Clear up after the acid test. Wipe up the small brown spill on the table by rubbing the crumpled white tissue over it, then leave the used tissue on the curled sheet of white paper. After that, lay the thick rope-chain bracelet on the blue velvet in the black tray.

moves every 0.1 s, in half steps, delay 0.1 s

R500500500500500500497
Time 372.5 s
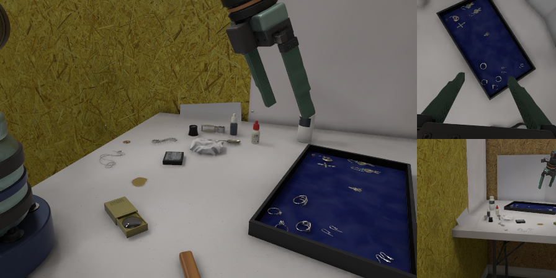C520 R533531361543589512539493408080

R494504510500498500500
R487510527501492497491
R478518548502486495500
R468526569503480494493
R459532582503476492500
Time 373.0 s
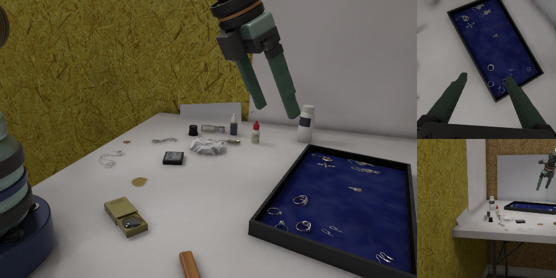C520 R529534369544588516546493411064

R457534590503474492494
R456534593505474493500
R454536594505474493493
R454534594505474493500
R454534594506474495493
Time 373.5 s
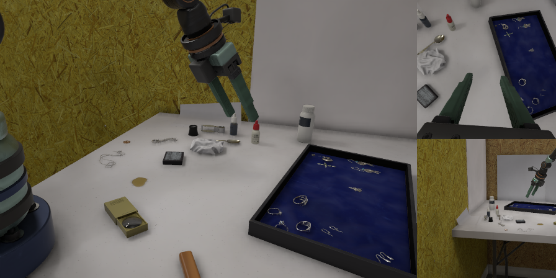C520 R518543393545584530565491425051

R452536595506474495500
R454536594508476494495
R456540593508476494500
R455546591506478495497
R458554583505480497500
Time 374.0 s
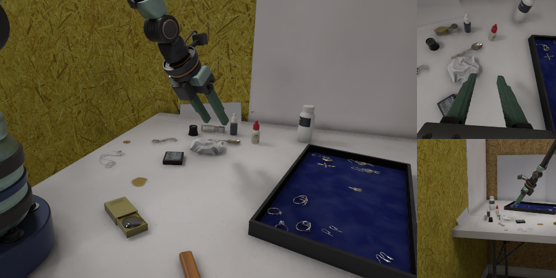C520 R507554417542579545580491441036

R464560573504482498500
R472556555504488498500
R482544534502492499500
R490528519
hold
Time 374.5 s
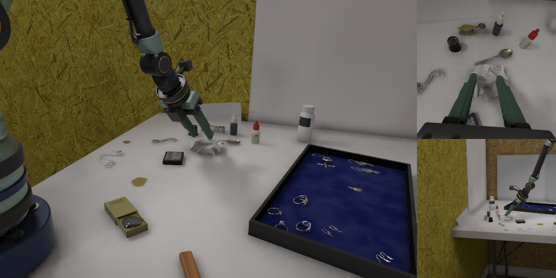C520 R499568432537577551587490451036

hold
hold
hold
R502502499
R503506496
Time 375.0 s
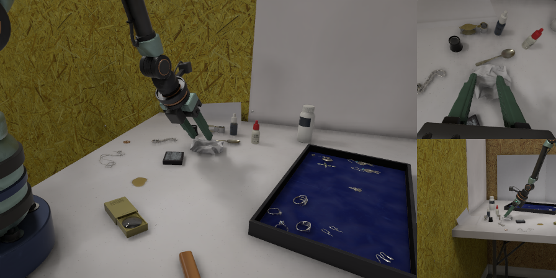C520 R499569432537577551587491451036

R504508495500502500500
R506508495
R506508495500502500500
R506508495
R505508497502502499500
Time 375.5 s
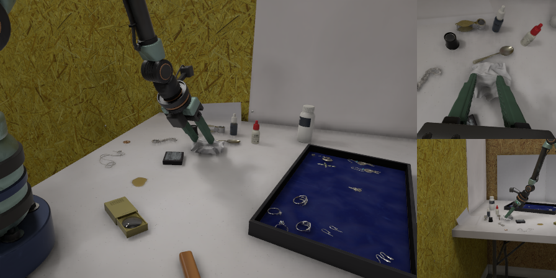C520 R500571431538577551586491450036

R505510497
R503510496
R502510499
R500510500
R500510500
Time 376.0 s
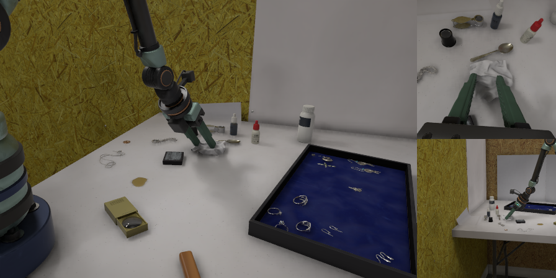C520 R501573431539577551586490449036

R500510500
R500500500
R499500498
hold
hold
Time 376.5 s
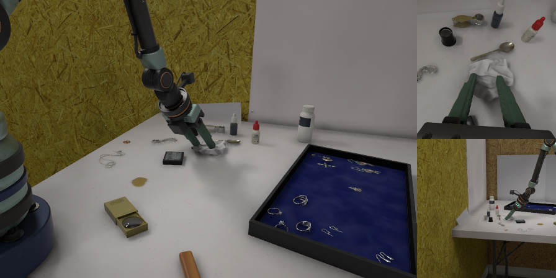C520 R501574431539577551586491449036

hold
hold
R500502500500500500478
R500504500500500500490
R501504497498500501490
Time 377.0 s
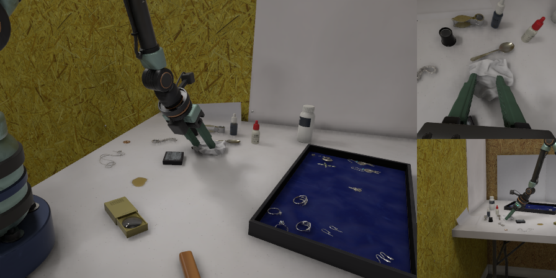C520 R501574431539577551586491449036

R501504497498500501490
R502504499500500500490
R502502499500500500491
R501502497500500500492
R502502499500500500495
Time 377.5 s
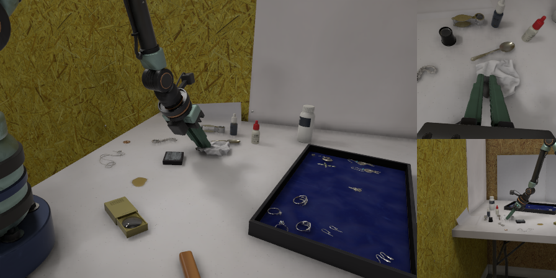C520 R501574431538577551586491449006

hold
hold
hold
hold
hold
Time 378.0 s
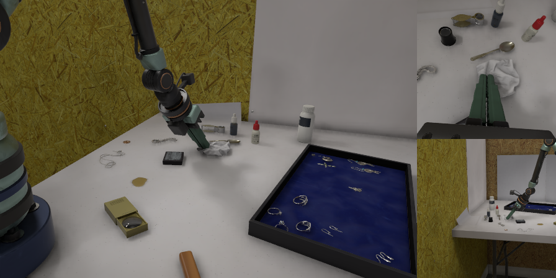C520 R501574431539577551586491449002

hold
hold
hold
hold
hold
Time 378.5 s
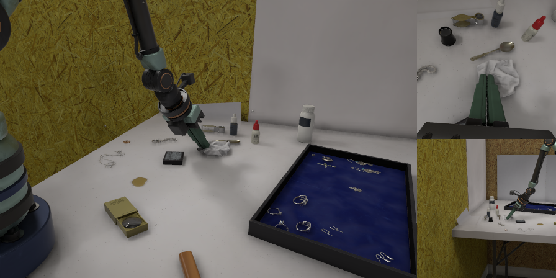C520 R501574431539577551586491449002

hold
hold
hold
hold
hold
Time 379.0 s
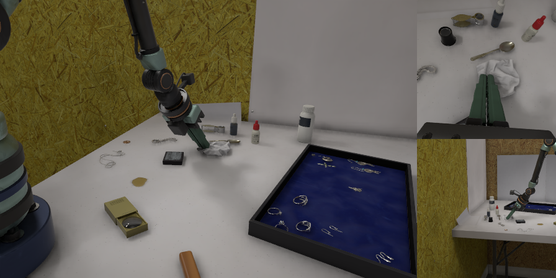C520 R501574431539577551586491449002

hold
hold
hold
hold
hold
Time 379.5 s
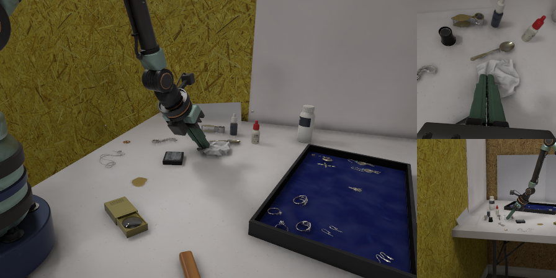C520 R501574431539577551586491449002

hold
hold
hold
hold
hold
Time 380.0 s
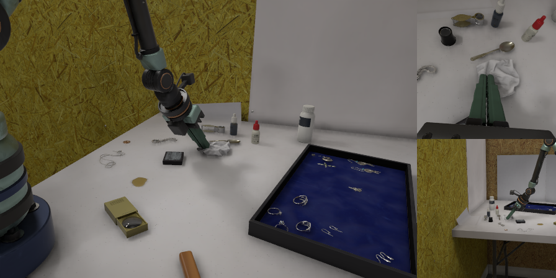C520 R501574431539577551586491449002

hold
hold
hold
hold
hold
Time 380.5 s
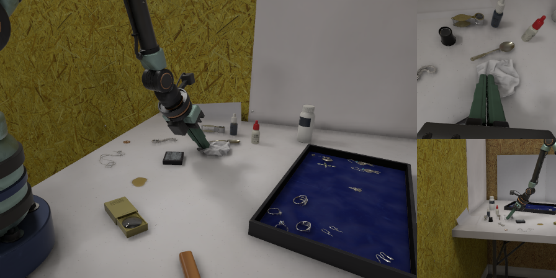C520 R501574431539577551586491449002

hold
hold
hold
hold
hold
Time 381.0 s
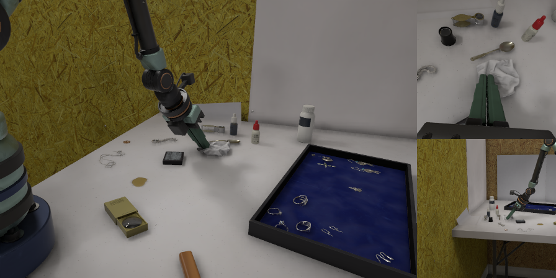C520 R501574431539577551586491449002

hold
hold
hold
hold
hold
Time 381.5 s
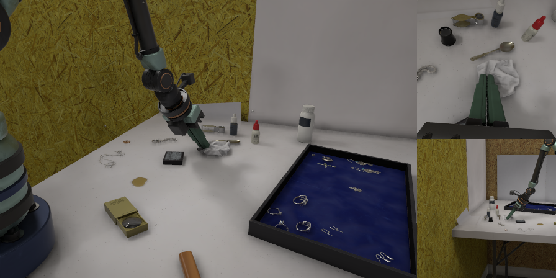C520 R501574431539577551586491449002

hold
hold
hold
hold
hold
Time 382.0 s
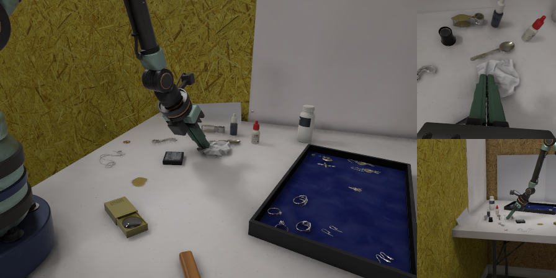C520 R501574431539577551586491449002

R497486495498500501500
R494466489495500503500
R489446483492500506500
R482434473489500508500
R469440458484500513500
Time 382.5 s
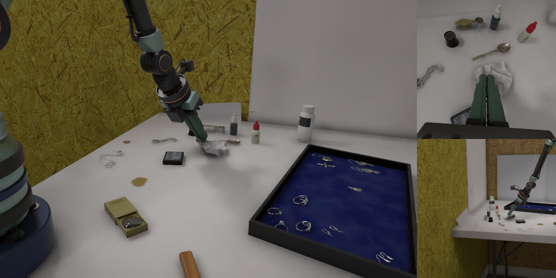C520 R499566428536580547586491450001

R459456443478502518500
R456476437474502520500
R454492434473500521500
R454502434473500521500
R454504434473500521500
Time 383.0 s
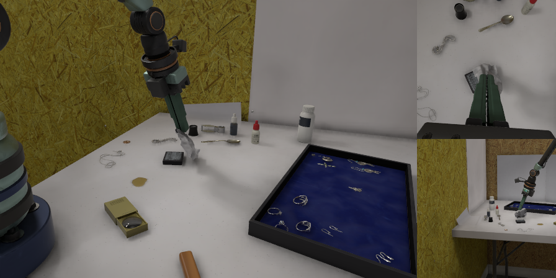C520 R488557411521594528587495451001

R453504432473500521500
R451508433473502521500
R456522437474502520500
R461540442476502519500
R469558458481500515500
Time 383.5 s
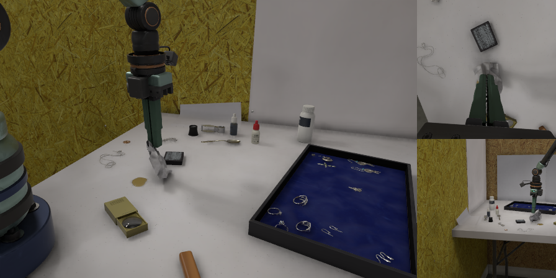C520 R475561393503600503587499450001

R481564476487500509500
R492552489494500505500
R496534493
R498520496498500501500
R499514498
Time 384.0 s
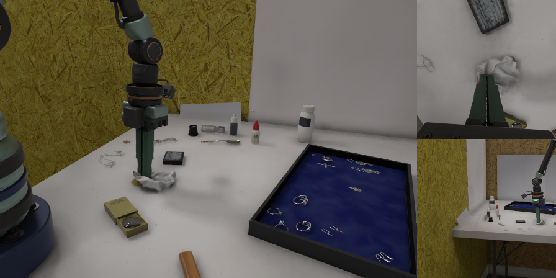C520 R471575388496600494587501450001

R500508500
hold
hold
hold
hold
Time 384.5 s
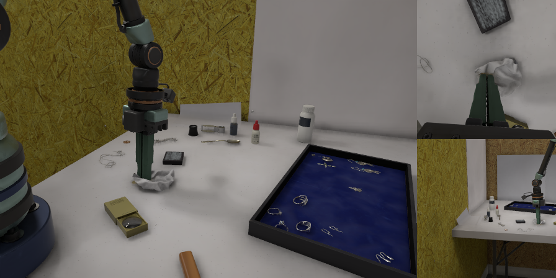C520 R471576388495600494587501450001

hold
hold
R489500501500498500500
R480500501500494500500
R480500492
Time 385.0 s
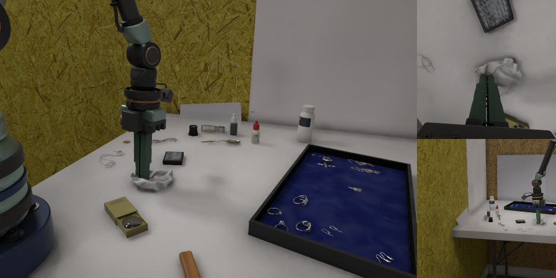C520 R469576388495600494587501451001

R485498481
R495498473500506500500
R508500473500510500500
R518502479500512500500
R526500489500512500500
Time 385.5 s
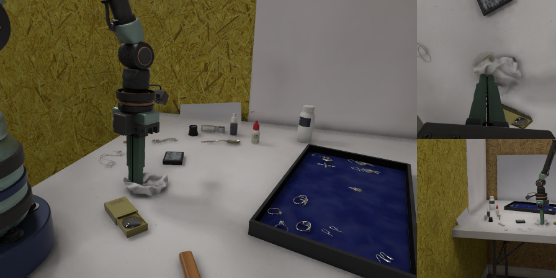C520 R468576382495600494586501448001

R526500502500508500500
R520500517
R506500524500496500500
R492500524500492500500
R479500516500490500500
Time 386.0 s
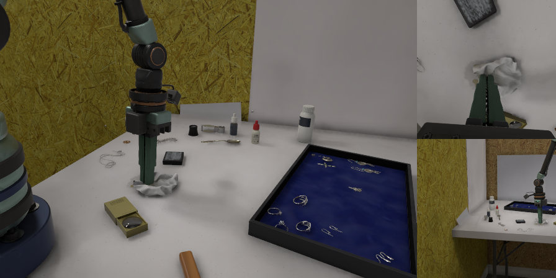C520 R473576385495600494584501446001

R471500504500490500500
R471498488500492500500
R477498474500498500500
R491500466500506500500
R506500468500512500500
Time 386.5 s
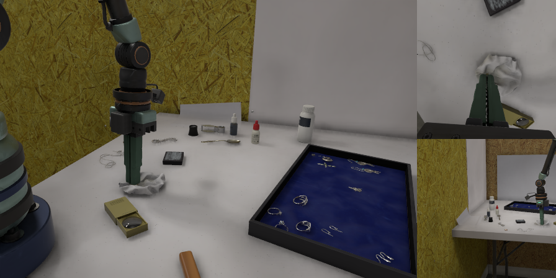C520 R466576383495600494587501450001

R519500476500514500500
R526500489500512500500
R523498506
R518498522500500500500
R502500530500494500500
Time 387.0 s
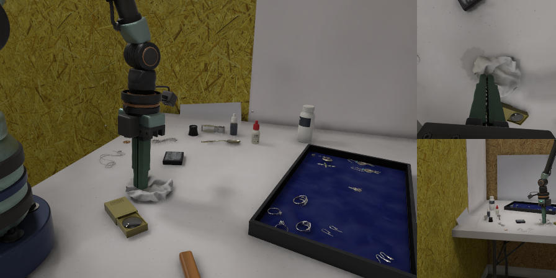C520 R472575380495600495582501443001

R487500532500486500500
R472500524500484500500
R464500510500484500500
R466498491500490500500
R472498476500496500500
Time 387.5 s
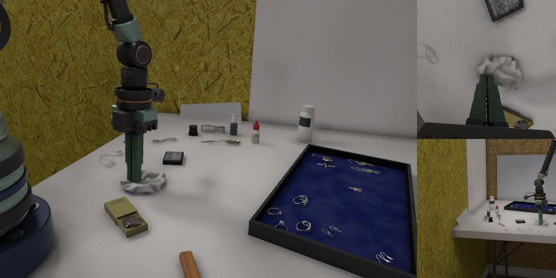C520 R466575385496600494588501453001

R488500468500504500500
R504500469500510500500
R521500480500514500500
R530500493500512500500
R527500513
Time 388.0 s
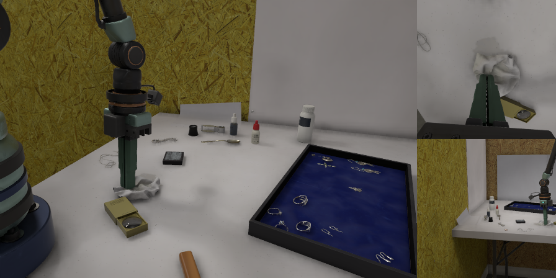C520 R466575379495600495585501447001

R520500530500500500500
R505500540500492500500
R489500540500486500500
R475500529500484500500
R466500513500484500500
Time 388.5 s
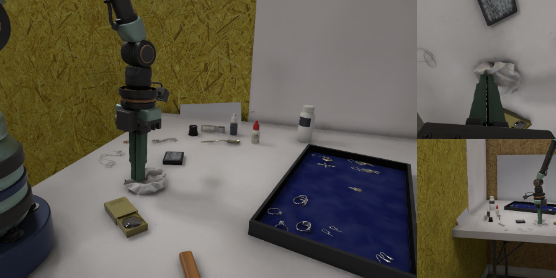C520 R468575387496600494588501452001

R467500493500488500500
R477500478
R494500471500504500500
R511500469500512500500
R527498479500516500500
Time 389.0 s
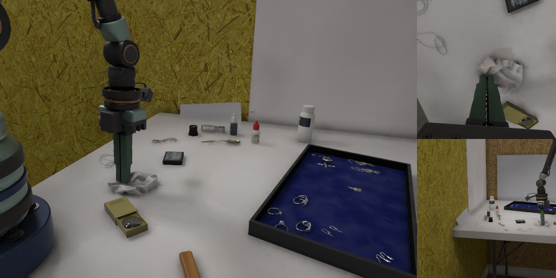C520 R462575383496600494590501456001

R536498495500514500500
R535500515500508500500
R527500531
R510500540500494500500
R494500539500488500500
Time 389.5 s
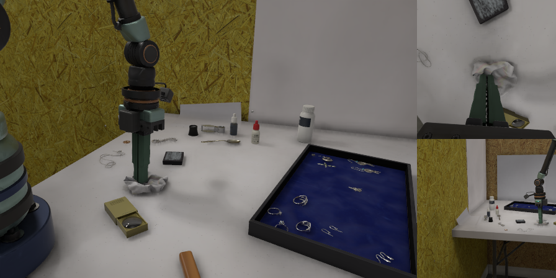C520 R470575386495600494586501449001

R479500529500486500500
R470500511500486500500
R472500490
R481500476
R499500467502508499500
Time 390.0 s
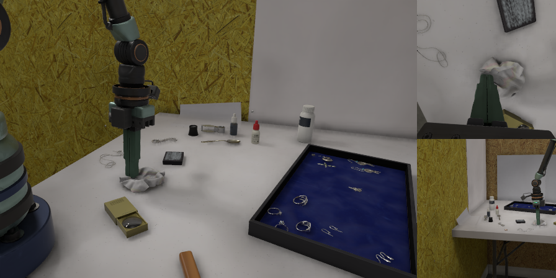C520 R464575389496600494591501458000

R515500463500514500500
R530500475500518500500
R540500490500516500500
R539500509500510500500
R532500526
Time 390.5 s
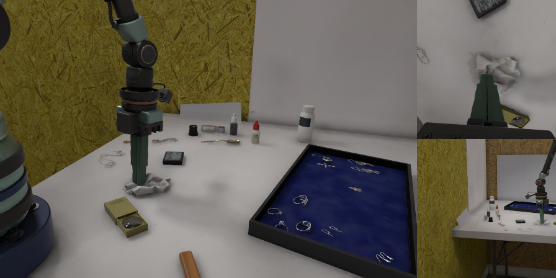C520 R471575383495600495585501447000

R513500534500496500500
R495498534500490500500
R484488526504490498500
R480478517506490495500
R469470518510486493500
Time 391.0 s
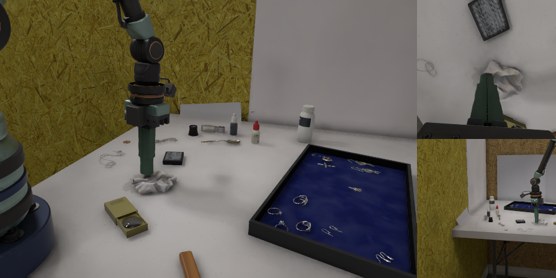C520 R471573391497600496587501452000

R460468523513480491500
R472480515
hold
R498500501500500500500
hold
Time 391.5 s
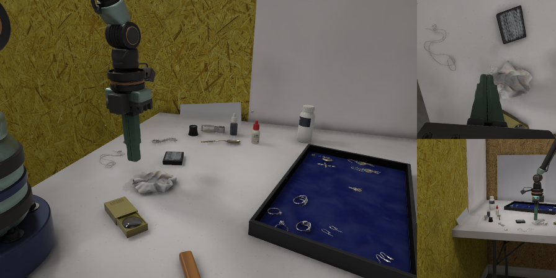C520 R465568394502600503592500460000

R500500500500500500510
R506498495502504499500
R514498488502508499529
R524496481504512498500
R535494473506516495514
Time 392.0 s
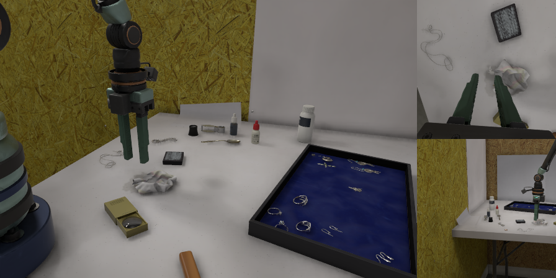C520 R467568393503600504590499457029

R540500468508520494500
R541510467506520495500
R534516473504516495500
R520518483503510496500
R511514492
